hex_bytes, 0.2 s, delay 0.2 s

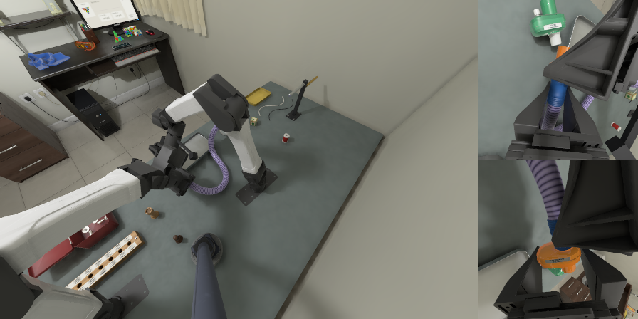R -272 566 328, -39 72 -57, -42 -69 -59, 67. L -253 549 308, 0 89 45, 53 -39 76, 29. Camera 633, 0 83 56, 100 0 0

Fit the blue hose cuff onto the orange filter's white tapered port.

8048287EE86F8208122B280B8077D18D37E281AAEA
